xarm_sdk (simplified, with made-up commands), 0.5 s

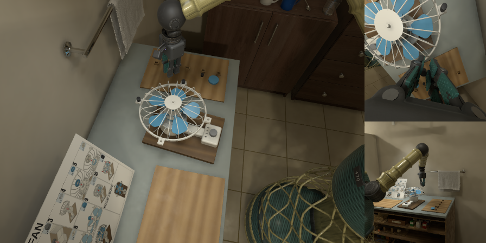R 834 -312 244, 0 0 -100, 69 -72 0, 15. Base. Camera 721 311 939, 5 -50 -86, -99 -16 4
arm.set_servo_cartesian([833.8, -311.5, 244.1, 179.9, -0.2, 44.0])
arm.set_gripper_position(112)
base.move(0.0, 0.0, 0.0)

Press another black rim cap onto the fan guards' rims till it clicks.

arm.set_servo_cartesian([831.0, -189.5, 268.5, 179.8, 0.0, 60.0])
arm.set_gripper_position(0)
